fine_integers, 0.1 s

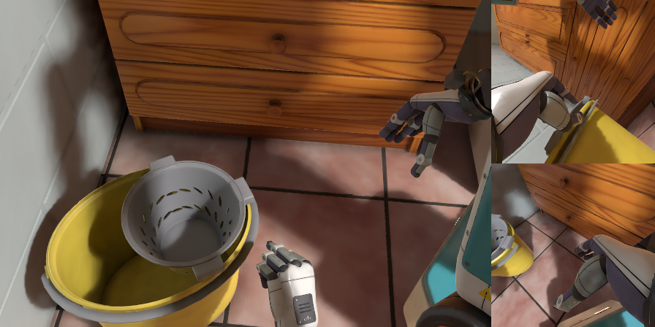R 259 12 343, 9 59 -80, 73 -58 -35, 93, tips 15 -10 122, 21 103 119, 4 105 123, -13 105 119, -28 101 98. L 333 262 253, 87 -28 -40, -20 53 -82, 5, tips 15 -30 122, 16 -65 123, 6 -36 87, -9 -31 79, -19 -32 71. Camera 116 579 1017, 38 -46 -80, -77 -63 -1
25931,1190,34304,-23544,-9952,-4429,9310,1488,-974,12204,2126,10339,11906,395,10507,12291,-1254,10537,11946,-2837,10150,9843,33334,26195,25260,-8148,19343,-9005,529,1501,-3012,12180,1571,-6474,12261,610,-3608,8668,-892,-3143,7852,-1859,-3182,7063

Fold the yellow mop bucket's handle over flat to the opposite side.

25869,1011,34153,-23540,-9962,-4417,9310,1481,-970,12205,2128,10337,11907,393,10506,12291,-1256,10535,11947,-2838,10148,9843,33427,26184,25458,-8119,19347,-8977,587,1470,-2965,12236,1556,-6487,12321,609,-3611,8605,-905,-3176,7756,-1818,-3201,7111
